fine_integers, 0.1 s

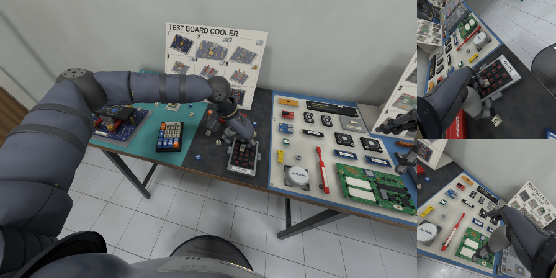R 398 -370 1038, 1 0 -100, 98 -17 1, 96, tips 15 -12 123, 21 106 124, 4 106 125, -13 107 122, -28 104 102. L 467 -30 875, 2 13 -99, 11 99 13, 21, tips 16 -20 106, 18 -70 103, 7 -43 74, -10 -40 66, -22 -39 59. Base. Camera 122 11 1336, 62 10 -78, 16 -99 0
39812,-37032,103809,24018,20177,98,9600,1494,-1203,12306,2111,10565,12424,395,10633,12532,-1254,10669,12163,-2815,10436,10223,46727,-3003,87541,1766,31192,2004,2147,1607,-2015,10600,1754,-7020,10270,655,-4304,7388,-957,-4000,6595,-2155,-3942,5937,0,0,0

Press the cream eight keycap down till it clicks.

40034,-36979,103757,24026,20185,61,9600,1492,-1200,12307,2112,10562,12425,393,10631,12533,-1256,10665,12164,-2816,10434,10224,46744,-2463,86035,1810,31219,2460,2401,1635,-2033,10659,1547,-7492,10949,656,-4338,7351,-961,-3999,6606,-2129,-3949,5886,0,0,3
